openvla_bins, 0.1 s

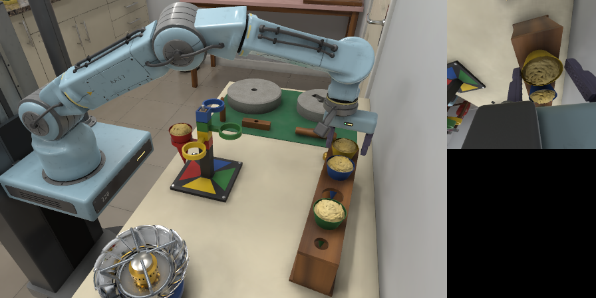R 251 -15 731, 3 79 61, 91 23 -34, 64. Base. Camera 568, -3 -79 -61

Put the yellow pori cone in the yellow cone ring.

128 128 128 128 128 128 205 128 128 128
